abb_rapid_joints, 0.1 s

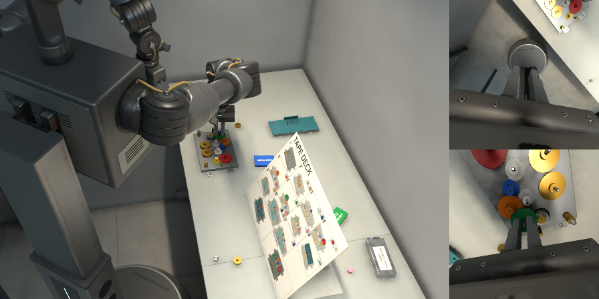R joints 72 8 -110 58 -62 -4 -66, 567 -134 43, 0 0 -100, -48 88 0, 11. L joints 109 -2 -105 119 -67 10 10, 371 5 315, 0 0 -100, -34 -94 0, 19. Torso joints 930. Base. Camera -530 -717 1231, 62 32 -72, 46 -89 1
T_ROB_R: MoveAbsJ [72.2,8.2,-109.9,58.5,-61.8,-4.0,-66.2], vmax, fine, tool0;
T_ROB_R: g_MoveTo 10.7;
T_ROB_L: MoveAbsJ [109.5,-1.7,-105.1,119.1,-67.0,9.8,10.4], vmax, fine, tool0;
T_ROB_L: g_MoveTo 18.6;
Set_torso [929.9];
Set_base [0.0,0.0,0.0];

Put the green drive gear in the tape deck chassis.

T_ROB_R: MoveAbsJ [72.1,8.3,-110.0,58.6,-61.7,-4.1,-66.2], vmax, fine, tool0;
T_ROB_R: g_MoveTo 25.7;
T_ROB_L: MoveAbsJ [109.5,-1.8,-105.1,119.1,-67.1,9.9,10.4], vmax, fine, tool0;
Set_base [-0.1,0.0,0.0];
